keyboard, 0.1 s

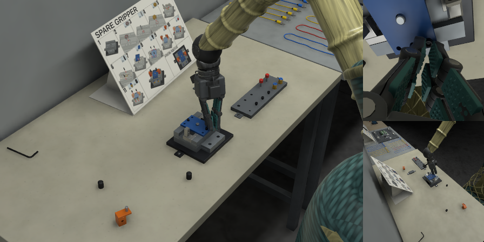R 97 1080 1331, 9 96 -28, 95 0 30, 8. Base. Camera 1164, 0 63 78, 100 0 0

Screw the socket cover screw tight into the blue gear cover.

> a2 e9 x8
